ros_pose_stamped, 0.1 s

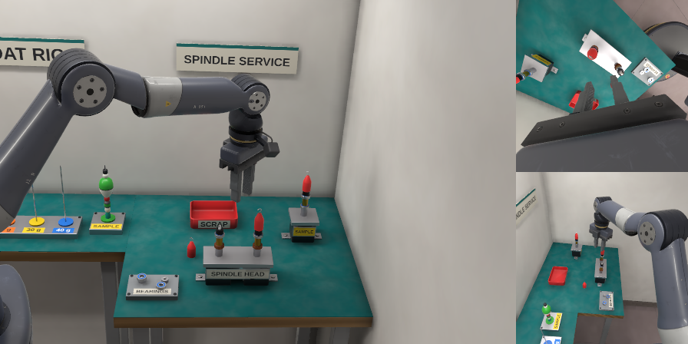R 632 88 214, -1 0 -100, -82 -57 1, 33. Base. Camera 186 -1042 921, 34 81 -48, 93 -36 6
pose: {position: {x: 0.6320, y: 0.0884, z: 0.2139}, orientation: {x: 0.887, y: -0.462, z: -0.005, w: 0.004}}
gripper: {position: 0.0329}
base: {forward: 0.0000, left: 0.0000, turn_left: 0.000}

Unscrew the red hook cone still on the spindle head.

pose: {position: {x: 0.6541, y: 0.0633, z: 0.2148}, orientation: {x: 0.854, y: -0.521, z: -0.004, w: 0.003}}
base: {forward: -0.0001, left: 0.0000, turn_left: 0.000}
